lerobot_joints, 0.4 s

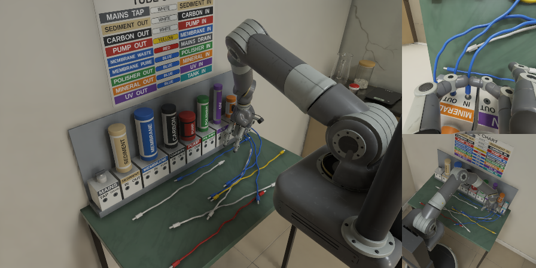R joints -3 67 -36 86 -122 -39 41, 647 -271 941, 9 -17 -98, -11 98 -18, 0, tips 0 -12 159, 30 94 176, 0 9 160, -30 94 176. Torso joints 970. Base. Camera -139 623 1715, 65 -53 -55, -63 -78 0
{"j1.pos": -2.7, "j2.pos": 66.8, "j3.pos": -35.8, "j4.pos": 86.4, "j5.pos": -122.0, "j6.pos": -38.5, "j7.pos": 40.7, "grip.pos": 0, "thumb_x.pos": 0.0, "thumb_y.pos": -12.2, "thumb_z.pos": 158.8, "index_x.pos": 30.3, "index_y.pos": 94.2, "index_z.pos": 176.3, "middle_x.pos": 0.0, "middle_y.pos": 8.9, "middle_z.pos": 159.6, "ring_x.pos": -30.3, "ring_y.pos": 94.5, "ring_z.pos": 175.9, "t1.pos": 969.8, "forward.pos": 0.0, "left.pos": 0.0, "turn_left.pos": 0.0}

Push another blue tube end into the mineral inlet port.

{"j1.pos": -2.1, "j2.pos": 68.0, "j3.pos": -35.3, "j4.pos": 84.4, "j5.pos": -121.7, "j6.pos": -39.0, "j7.pos": 40.8, "grip.pos": 0, "thumb_x.pos": 0.0, "thumb_y.pos": 4.4, "thumb_z.pos": 147.0, "index_x.pos": 30.3, "index_y.pos": 94.1, "index_z.pos": 176.4, "middle_x.pos": 0.0, "middle_y.pos": -15.1, "middle_z.pos": 143.0, "ring_x.pos": -30.3, "ring_y.pos": 94.7, "ring_z.pos": 175.7, "t1.pos": 969.9, "forward.pos": 0.2, "left.pos": 0.0, "turn_left.pos": 0.0}
